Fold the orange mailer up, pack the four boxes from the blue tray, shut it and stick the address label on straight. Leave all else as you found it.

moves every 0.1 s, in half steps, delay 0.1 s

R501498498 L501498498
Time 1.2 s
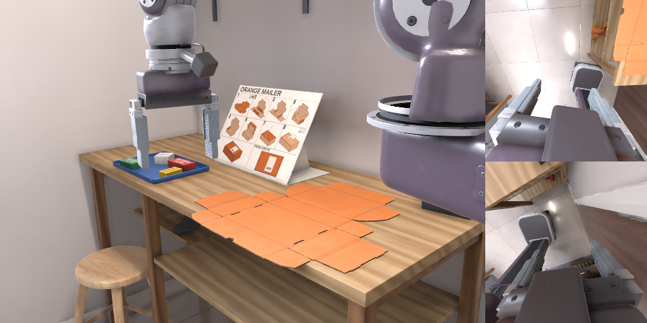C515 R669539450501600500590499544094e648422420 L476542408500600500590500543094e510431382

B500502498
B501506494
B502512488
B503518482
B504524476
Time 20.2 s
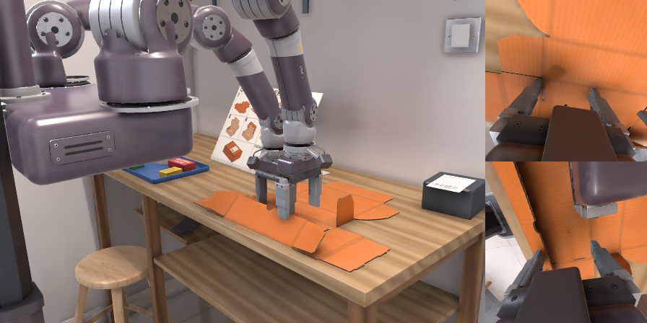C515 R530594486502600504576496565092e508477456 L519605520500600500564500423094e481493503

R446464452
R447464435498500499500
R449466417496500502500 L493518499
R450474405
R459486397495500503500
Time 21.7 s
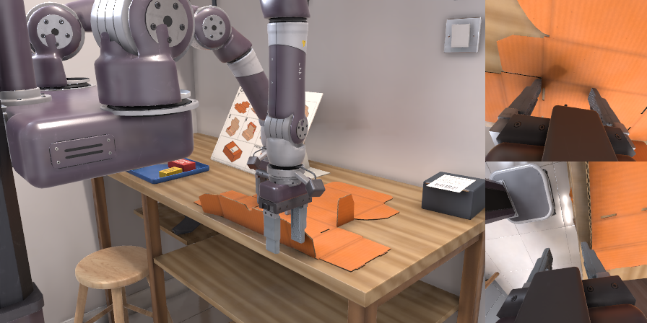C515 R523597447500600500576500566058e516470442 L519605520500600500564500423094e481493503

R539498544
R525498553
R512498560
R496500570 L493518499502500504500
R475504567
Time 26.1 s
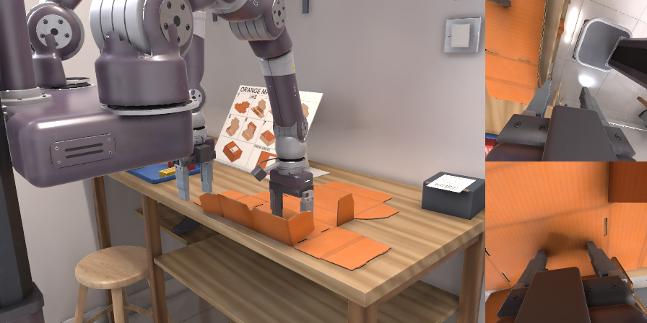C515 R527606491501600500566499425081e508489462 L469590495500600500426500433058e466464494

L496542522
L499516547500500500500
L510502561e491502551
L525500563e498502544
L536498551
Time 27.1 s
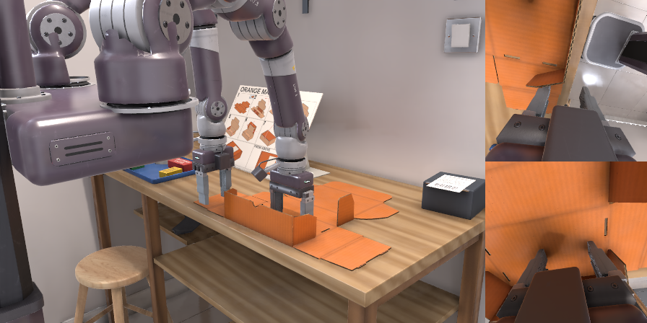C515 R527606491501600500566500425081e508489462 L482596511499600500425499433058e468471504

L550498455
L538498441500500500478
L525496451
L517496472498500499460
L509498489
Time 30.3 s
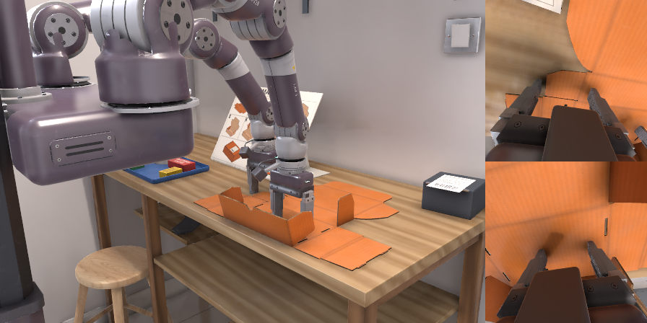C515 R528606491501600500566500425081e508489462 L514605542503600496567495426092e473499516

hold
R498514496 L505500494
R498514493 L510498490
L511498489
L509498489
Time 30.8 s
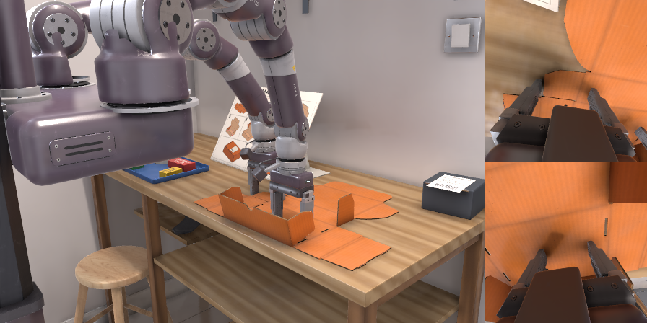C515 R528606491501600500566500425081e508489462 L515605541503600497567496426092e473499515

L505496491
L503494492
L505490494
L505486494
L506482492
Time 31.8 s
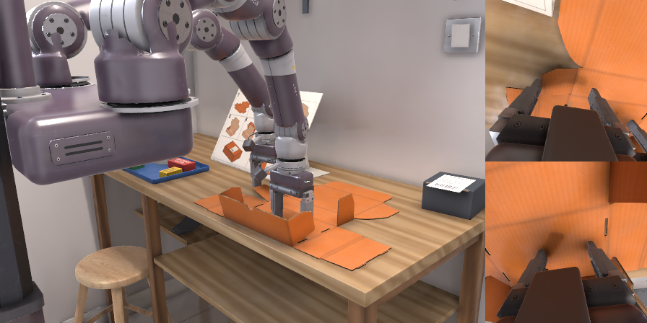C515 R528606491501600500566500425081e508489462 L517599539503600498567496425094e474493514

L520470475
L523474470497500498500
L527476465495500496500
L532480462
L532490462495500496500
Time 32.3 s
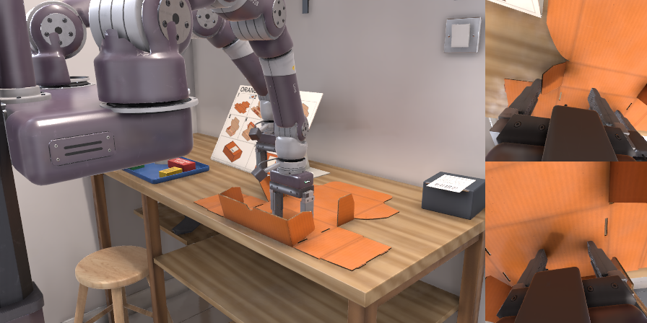C515 R528606491501600500566500425081e508489462 L522590533503600497567496426093e477486509

L530502465494500495479
L526516470492502494500
L522530472492502494463
L517546478491502493500
L514554483489500491483
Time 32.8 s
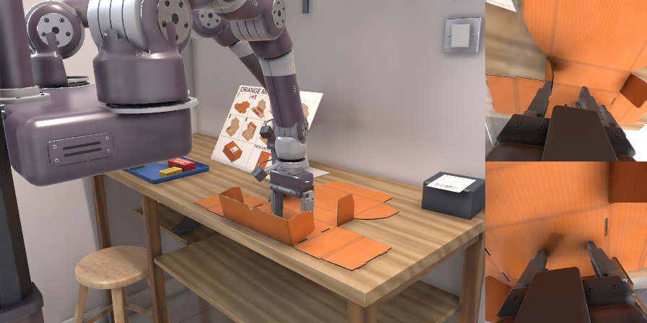C515 R528606491501600501566500425082e508489462 L529590525506600494566492426050e479490506

L510556490490500490500
L506550492492500491500
L502532494495500493500
hold
L498500499498500499500
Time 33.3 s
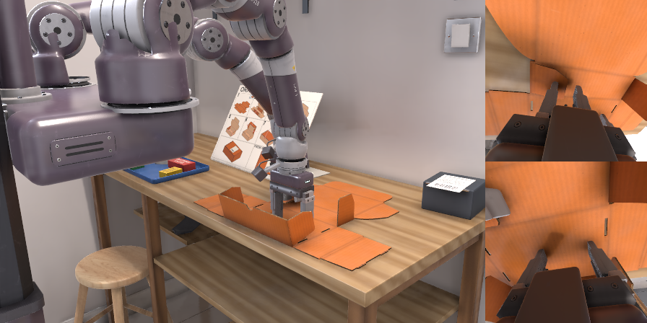C515 R528606491501600500566500425082e508489462 L531602523511599488566483427032e479499507

L498500499
hold
hold
L495472506503500502490
L486444517506500505500
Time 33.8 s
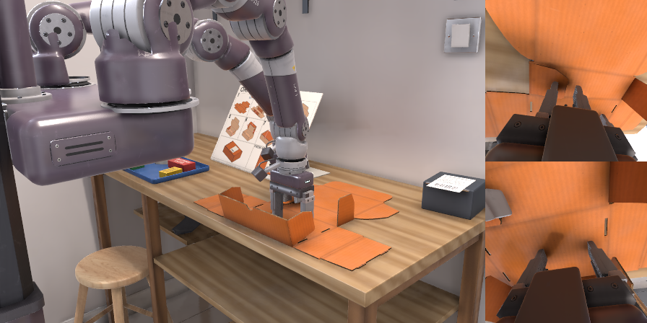C515 R528606491501600500566500425082e508489462 L531602523512598487566483427032e478500507

L470434535509500507500
L457444548510500510500
L457452548508500509500
L468458538507506508500
L480468522505536507500
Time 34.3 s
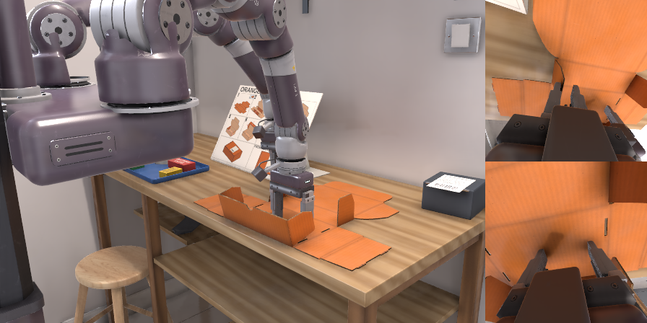C515 R528606491501600500566500425082e508489462 L523588532506600494566491426022e476485510

L492480507503568502540
L496492502502584501540
L496498502500586500540
L496500505500586500533
L496500505500586500500
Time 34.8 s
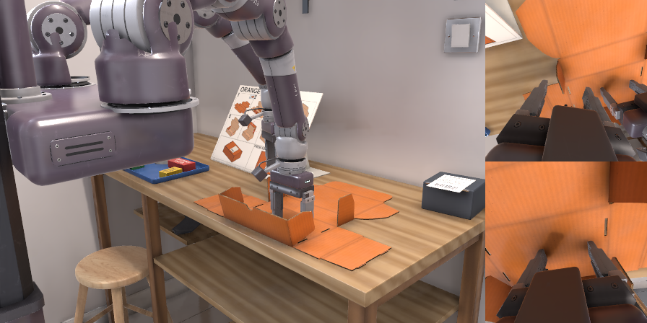C515 R528606491501600500566500425082e508489462 L520584535501600495517495402071e475482511

L496500505500586500500
L495500503500586500500
L496500505500586500500
L496500505500582500500
L498500503500552500500
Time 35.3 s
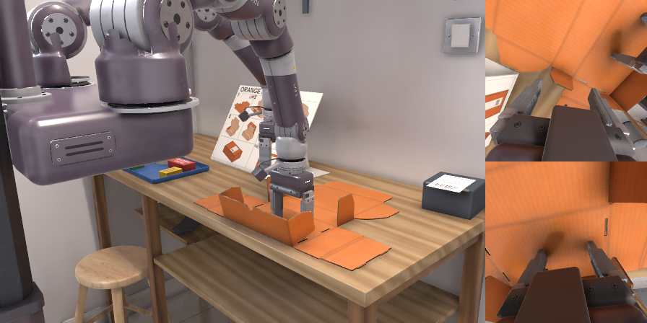C515 R528606491501600500566500425082e508489462 L519584536497600496443495418094e475483511

L497500500500520500500
hold
hold
L500522500499498502500
L498548499496500505500
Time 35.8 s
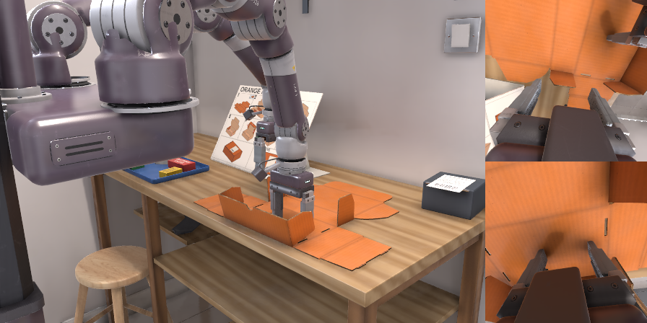C515 R528606491501600500566500425082e508489462 L519584537496600496425495434094e475483511

L498560499495500506500
L497554498496500505500
L492532494
L487510487
L487492487
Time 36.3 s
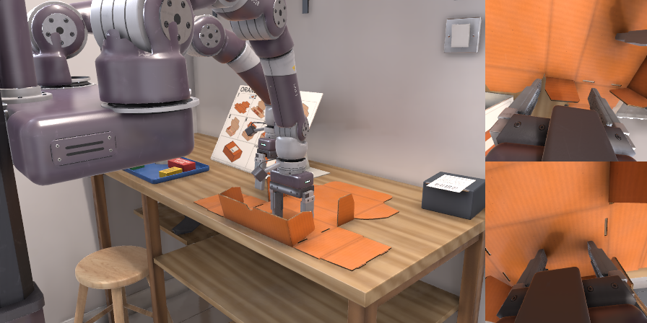C515 R528606491501600500566500425082e508488462 L518596536492599493426490434094e476496512

L487484487
L485478486
L481476482
L476474479
L470474474
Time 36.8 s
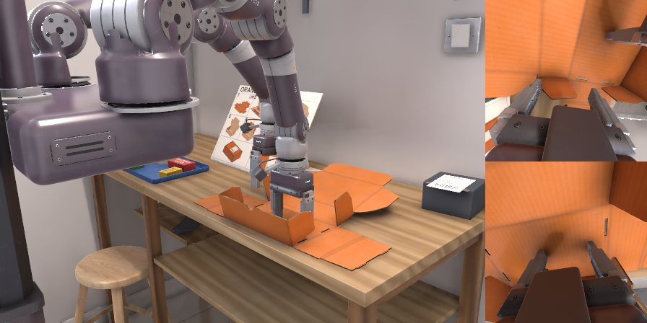C515 R528606491501600500566500425082e508488462 L515592533493600494425491434094e476488511

L465478470
L462482468
L460490466
L460496466
L460502466
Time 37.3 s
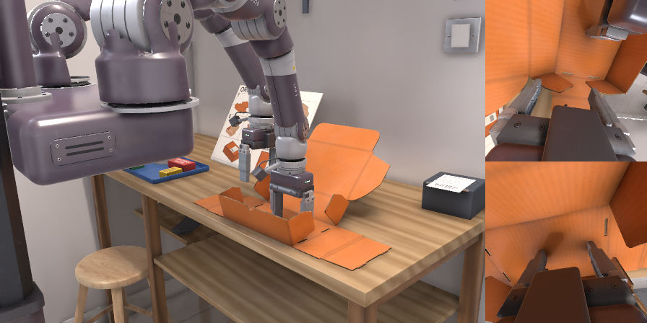C515 R528606491501600500566500425082e508489462 L508587527494600495425492434094e474476508

L463508469
L468512473502500497500
L473516479509500492496
L484516488508500493500
L492514494502500497484
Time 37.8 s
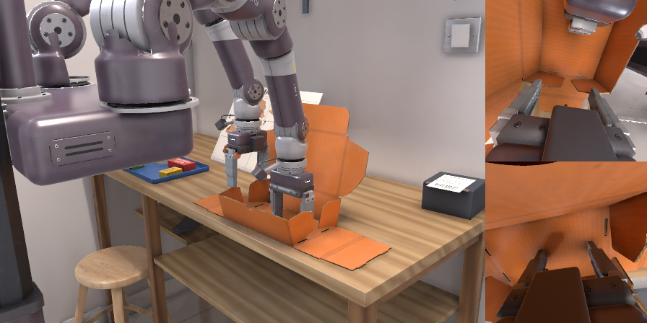C515 R528606491501600500566500425082e508489462 L501588520498600498425498434090e471471505

L494520495
L497518498500500500487
L497518498
L500514500499500502489
hold
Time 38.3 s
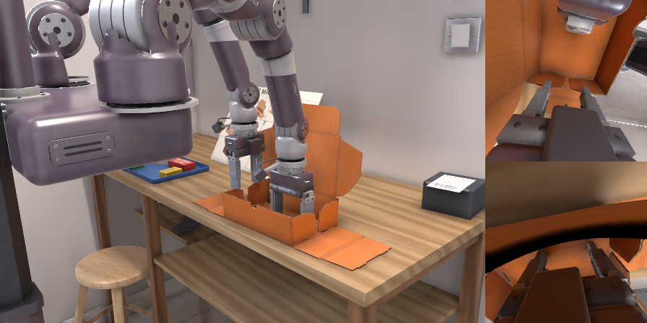C515 R528606491501600500566500425082e508489462 L500589520501600500425501434059e471471504

hold
hold
R498496493
R498474493496500499460
R504446495498500499460
R507426491501500498464
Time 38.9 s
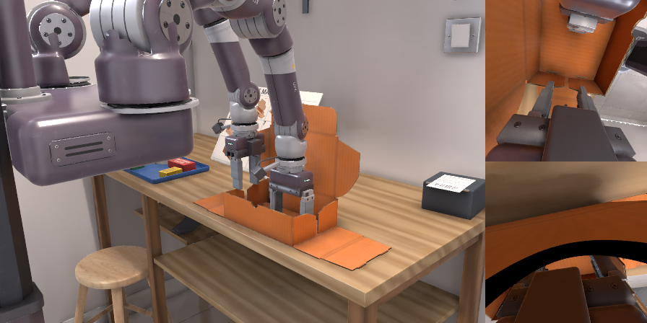C515 R527604490501600499566499425070e507487462 L500590520500600500425500434047e471471504

R514414485
R521416476501498498500
R539440457
R552476439501500498500
R547524443
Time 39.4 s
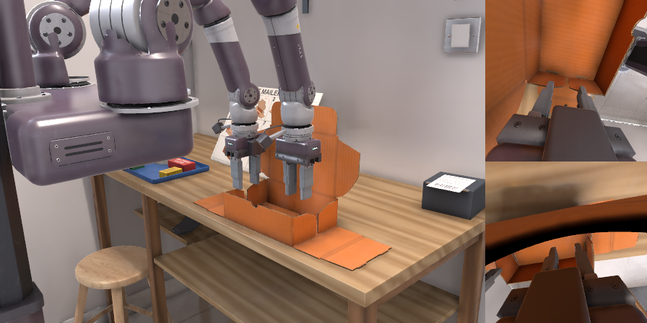C515 R534585483503600501567499426034e511468453 L500590520500600500425500434047e471471505

R532560459501500498500
R516574480
R505572494502500497500
R500560500
R500544500501500498482
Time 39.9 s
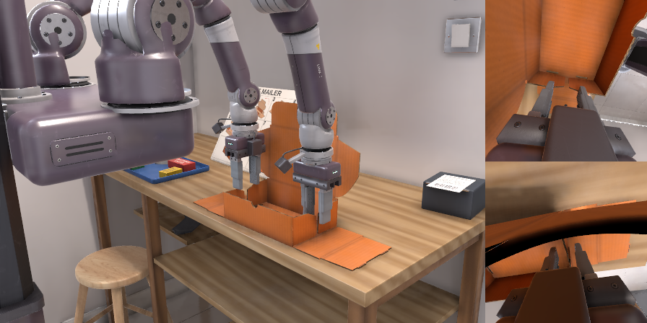C515 R540598476503600503567500425034e516479452 L500590520500600500425500434047e471471504

R499528502
R498516503501500498471
R496508502
hold
hold
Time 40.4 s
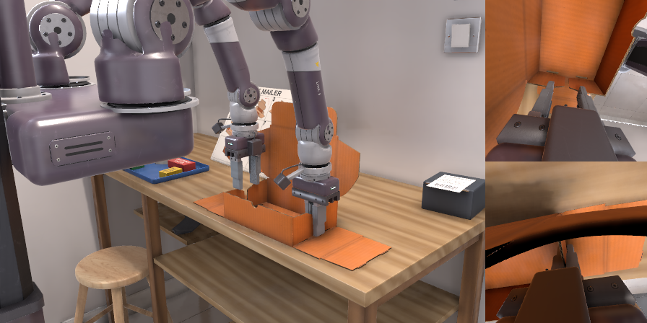C515 R540605476504600503567500425006e517485453 L500590520500600500425500434047e471471504

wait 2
L498508499
R498510499 L498494499
R498514499 L495478503499496502540
R498518499 L482474519500478500540
R500522497 L467482535499456502540
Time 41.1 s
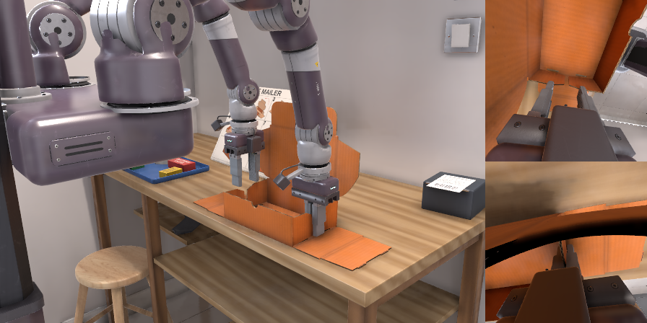C515 R539605477504600503567500425006e517485453 L500587521500600500427500432063e471470504

R500522497 L461490543497436500514
L461492546497426500500
L463494544497422500500
L462496542499420502500
L462508539498420503500
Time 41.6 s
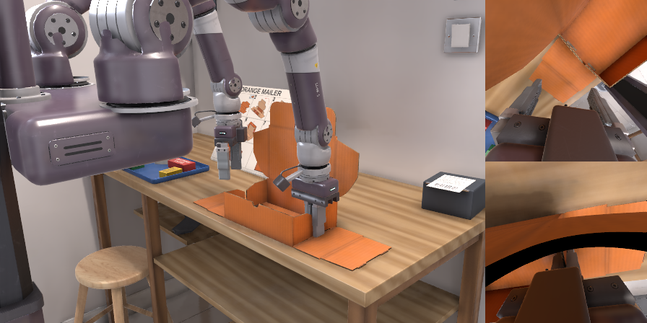C515 R540606477505600504567500425006e517486453 L489585532501600498480498402092e464466512

L466520537498422503500
L475536529497422500500
L484548518498422499500
L491558508499428502500
L498558503499440502500
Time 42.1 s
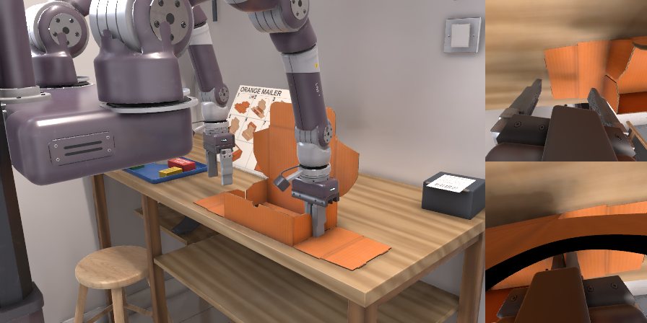C515 R540606477505600504567500425006e517486453 L482595539503600496554495416092e460475521

L501552498500464500500
L501544498
L501532498
L500522497
hold
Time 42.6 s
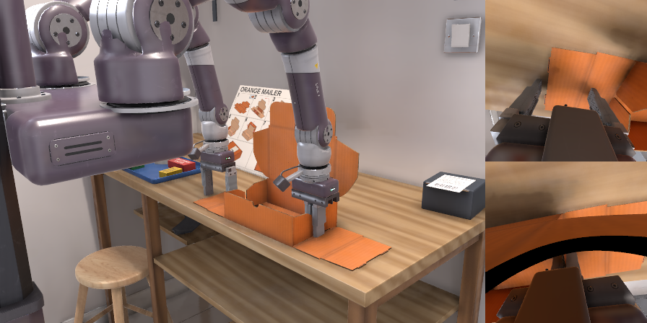C515 R540606477505600504567500425006e517486453 L482605540503600496567495426092e461484523

hold
L501502498500500500500
hold
L505500497
R497516495 L512498491
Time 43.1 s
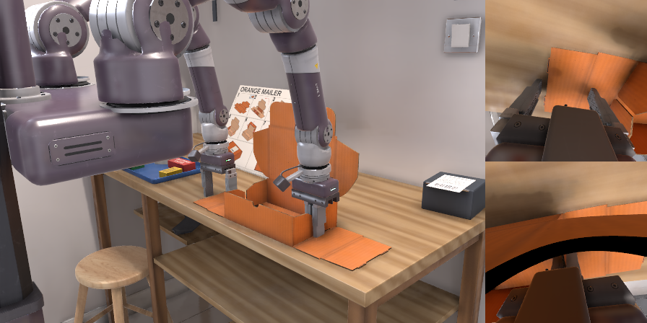C515 R540606477505600504567500425006e517486453 L482606539503600497567496426092e461484523

L516498490
L514498488
L507498491
L505496494
L505492494
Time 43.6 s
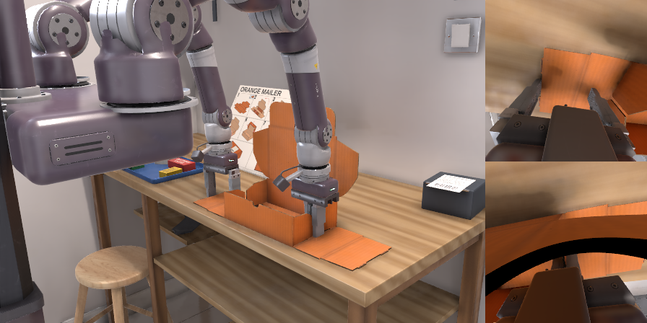C515 R539606477505600504567500425006e517486453 L484605538503600497567496426093e463484521

L505486494
L505482494
L506478492
L509476489
L510472487
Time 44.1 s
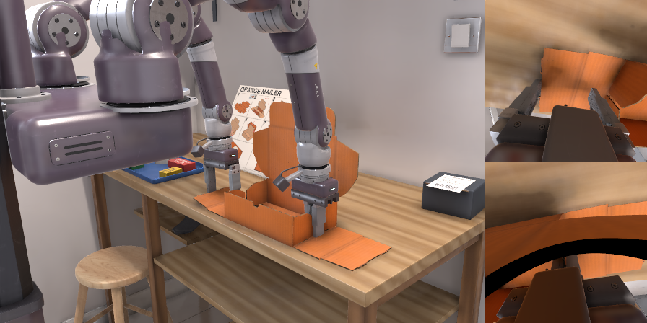C515 R539606477505600504567500425006e517486453 L484601537503600497567496426094e463480520

L512470484
L516470482
L519472479
L520476478
L521478476
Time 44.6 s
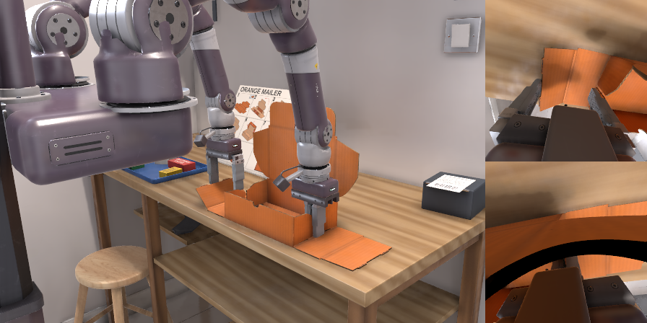C515 R540606477505600504567500425006e517486453 L487594535503600498567496426094e464474518

L523482474
L511486486
L491492511497502498500
L473510532
L464538543
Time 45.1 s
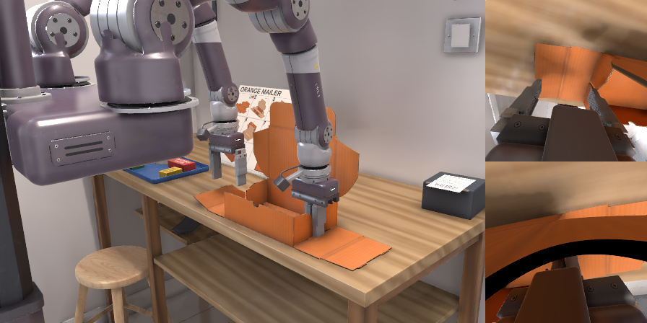C515 R540606477504600504567500425006e517486453 L488590534503600497566496425092e464471516

L467562535500500500492
L481568518
L496552502
L506524489
L510498487
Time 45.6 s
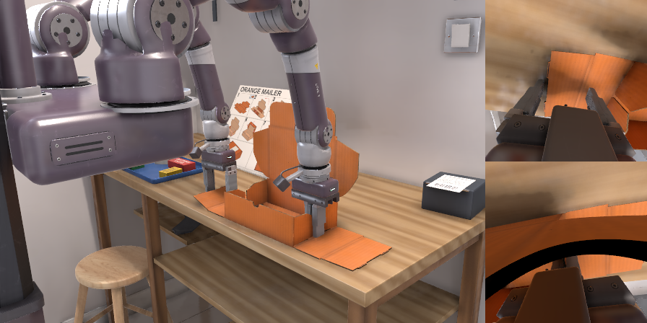C515 R540606477504600504567500425006e517486453 L483604540503600496566495425084e461483523

L509484489
L507478491
L511474489
L512474484
L516474482
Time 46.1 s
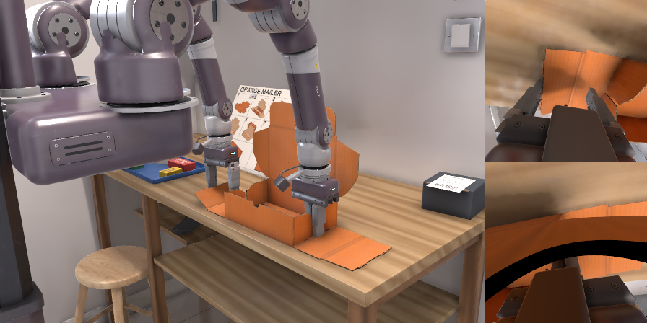C515 R540606477504600504567500425006e517486453 L485599537503600497566496425085e463478520

L520476478
L523476474
L517482478500500500460
L507492491503500502460
L499498502505500504460
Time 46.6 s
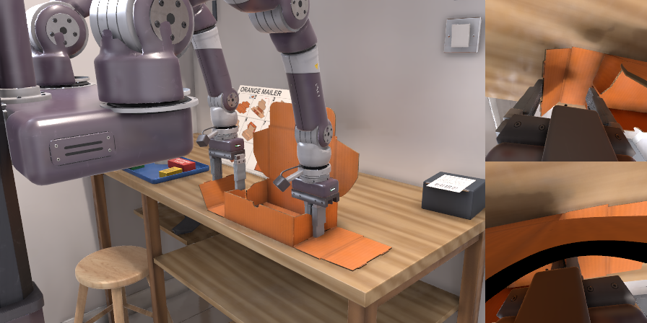C515 R540606477504600504567500425006e517486453 L488594533502600498566497425070e465474516

L495500506503500502462
L495500506502500501500
hold
hold
L501500498502500501483
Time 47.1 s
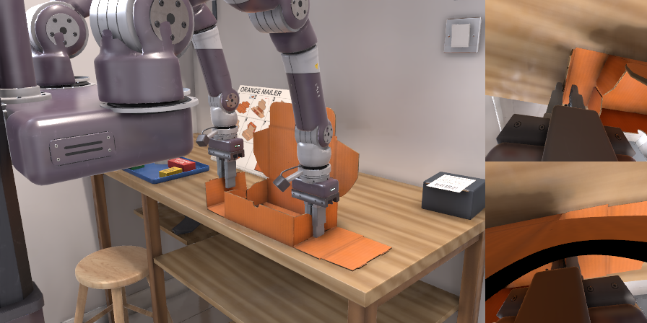C515 R540606477504600504567500425006e517486453 L487594534500600500566499425017e465474516

hold
hold
hold
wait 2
L504482495
L507466491
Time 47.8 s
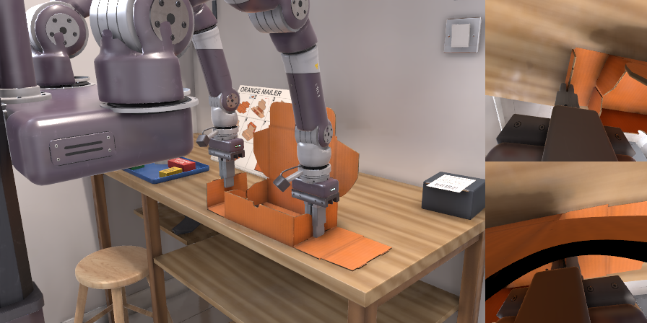C515 R540606477504600504567500425006e517486453 L487594534500600500566500425002e465474516

L511456486
L514456483
L519458479
L523460474
L526464470
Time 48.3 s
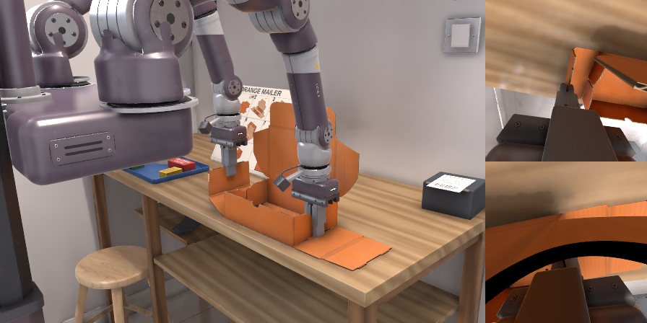C515 R540606477504600503567500425006e517486453 L490583531499600501566501425002e465464511

L529470467
L532478466
L530486465
L529494467
L527502468497498498518
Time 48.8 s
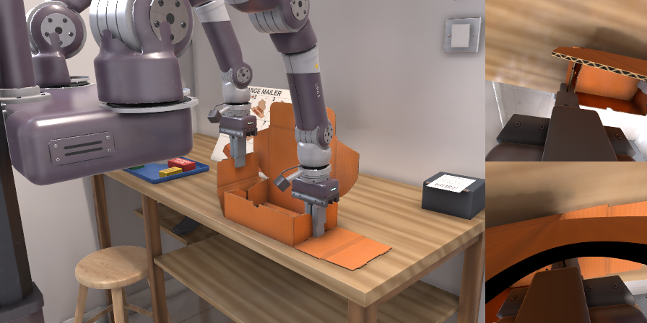C515 R540606477504600503567500425006e517486453 L496577524499600501566502425002e467460505

L527512468
L532520466497500498531
L534516463
L534516460
L531518461
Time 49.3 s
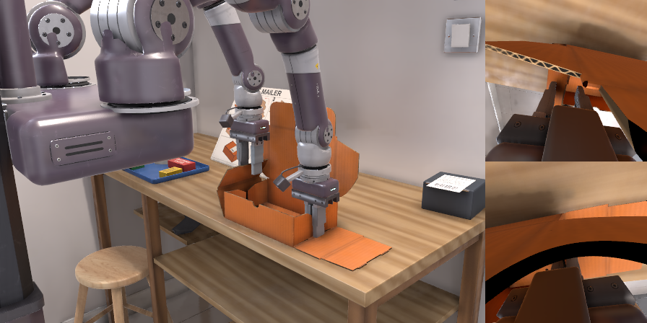C515 R540606477504600503567500425006e517486453 L504580516500600500566500425038e471463500

L527520465
L523526470
L521530473
L516532480500500500503
L511530486
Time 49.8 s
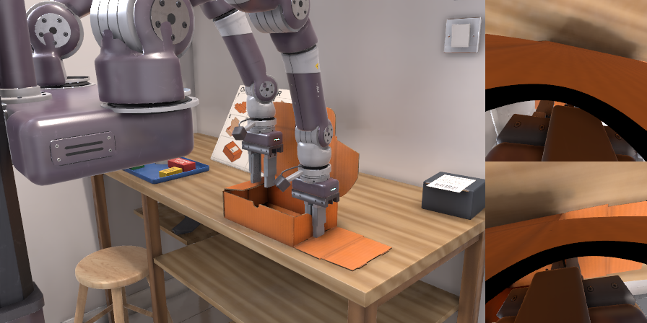C515 R540606477504600504567500425006e517486453 L511586508500600500566500425038e477470495

L506534492
L504534495
L500524497
hold
hold
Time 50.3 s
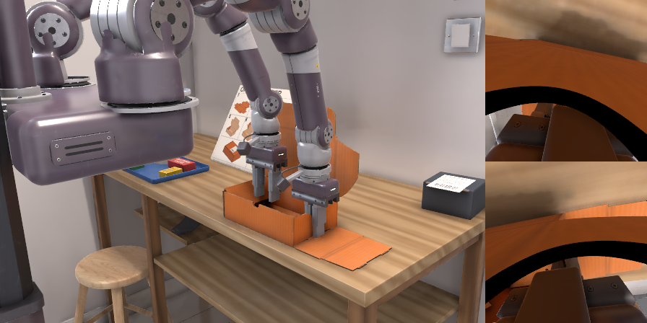C515 R540606477504600504567500425006e517486453 L513593506500600500566500425041e479477494

hold
L488512503500538500500
L475526506500578500479
L471528508498600499500
L471522508499606502486
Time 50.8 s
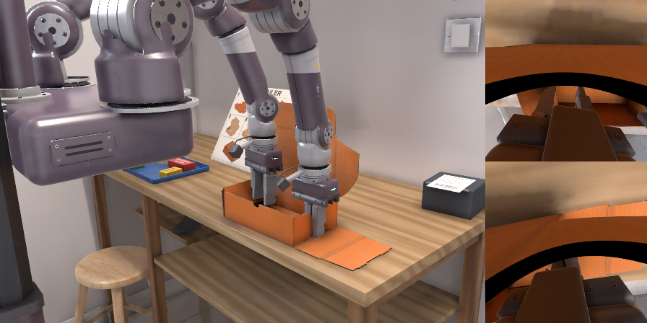C515 R540606477504600504567500425006e517486453 L510596506500600501544500410029e479478495

L472512506505610509500
L476506501512612517500
L478500498517610521500
L480496502521602522500
L494492511530568511500
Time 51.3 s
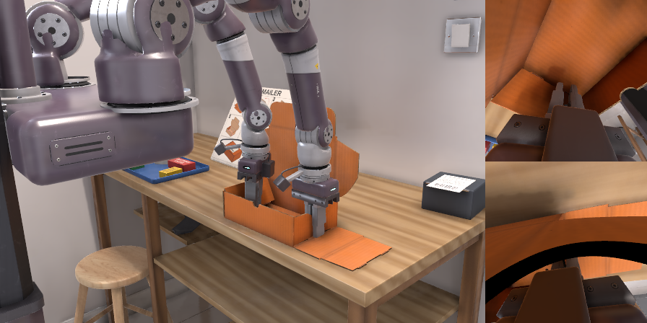C515 R540606477504600504567500425006e517486453 L504599507494599509449505414014e479480493

L511488519535532497528
L520480523534502483500
L519474528530486475538
L514468531522478472500
L507468533515476474524
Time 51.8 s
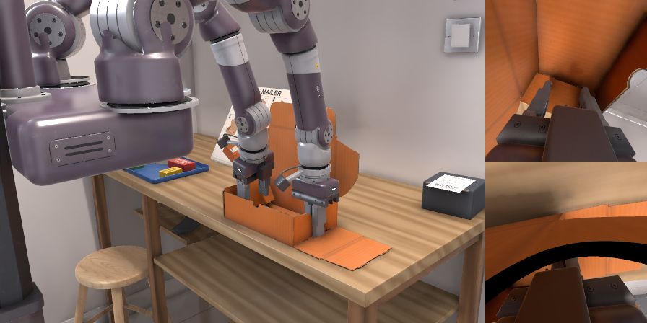C515 R540606477504600504567500425006e517486453 L506594513504592539431531434070e473479484

L496478528508474481500
L487492523503478487500
L485506516501492496500
R498514493 L487514513502506504500
R499514492 L485520513503512510500
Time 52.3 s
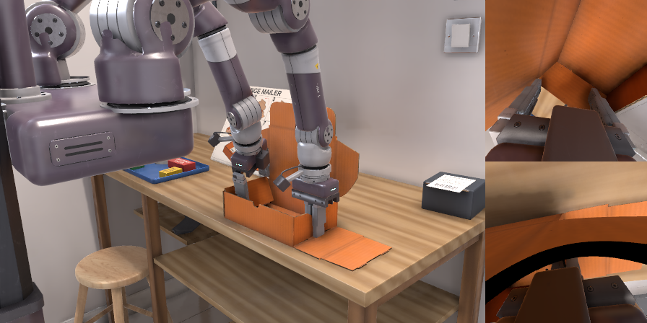C515 R540606477504600504567500425006e517486453 L506590518510589544448542426094e469478485

R500514490 L482522516503514510500
L482522514504514508500
L482526514505514509500
L482530514504512511500
L482534514501510511500
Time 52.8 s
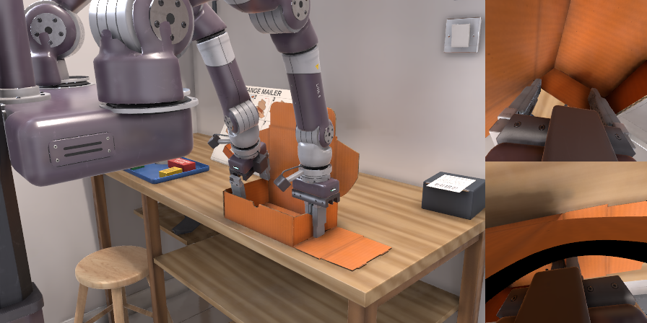C515 R540606477504600504566500425006e517486453 L505592519511588545439542433094e469480485

L482536514
L482538514497506510500
L483538512
hold
L481538511493506512500
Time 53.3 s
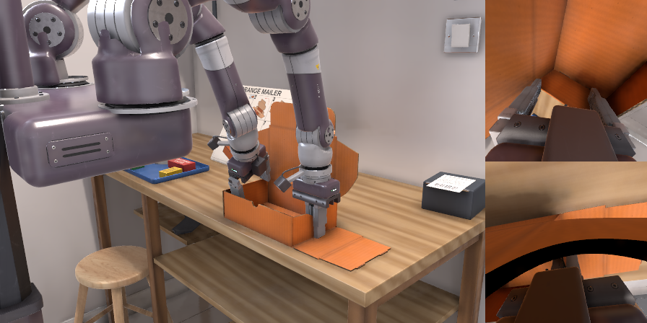C515 R540606476504600504566500425006e517486453 L505593519512587548438544435094e468482485

hold
hold
L481526511
L481516511
L481514511
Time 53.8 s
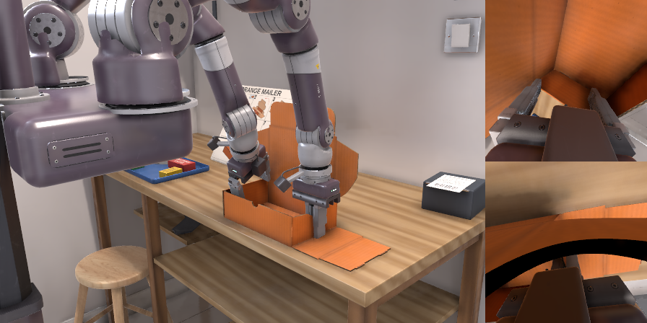C515 R540606476504600504566500425006e517486453 L505593519513587548438544436094e468482485

L481514511495506513500
L483520509
L482526506
L482530506
L483532505
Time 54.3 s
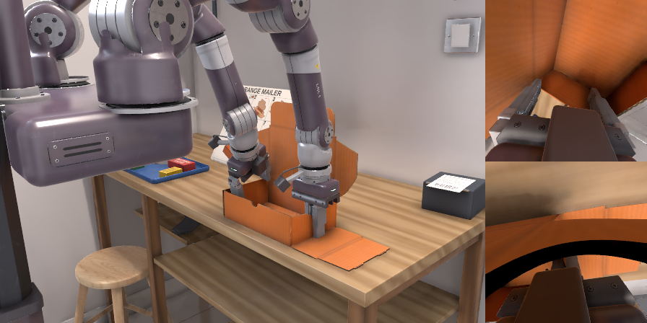C515 R540606476504600504566500425006e517486453 L505593519512588547437543436094e468481486

hold
hold
L480524510493504509500
L477516513
hold
